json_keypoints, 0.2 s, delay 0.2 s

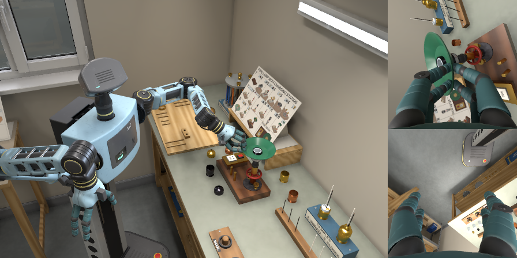R 271 -389 423, 0 0 -100, 0 100 0, 112, tips 19 -66 131, 19 66 131, -19 66 131, -19 -66 131. L 544 270 257, 77 15 -62, -61 -11 -79, 0, tips 19 6 129, 19 -5 130, -19 -5 130, -19 5 130. Base. Camera 754 -841 1175, -30 75 -59, 93 37 0
{"right": {"points": [271.7, -389.3, 543.5, 271.5, -455.0, 423.4, 271.4, -323.3, 423.6], "thumb": [18.6, -65.9, 131.2], "index": [18.6, 65.7, 131.2], "middle": [-18.6, 65.7, 131.2], "ring": [-18.6, -65.7, 131.2]}, "left": {"points": [451.6, 252.2, 330.9, 537.9, 269.2, 248.8, 550.1, 271.3, 264.5], "thumb": [18.6, 5.9, 129.1], "index": [18.6, -5.0, 130.0], "middle": [-18.6, -5.4, 129.8], "ring": [-18.6, 5.4, 129.8]}, "base": [0.0, 0.0, 0.000]}

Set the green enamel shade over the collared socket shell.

{"right": {"points": [271.5, -389.3, 543.5, 271.4, -455.0, 423.4, 271.3, -323.3, 423.6]}, "left": {"points": [451.0, 252.6, 325.6, 537.6, 269.6, 243.7, 549.8, 271.7, 259.4], "thumb": [17.9, -21.3, 111.9], "index": [18.6, 36.9, 89.0], "middle": [-18.6, 35.6, 89.8], "ring": [-18.6, -36.4, 90.2]}, "base": [0.1, -0.1, 0.000]}
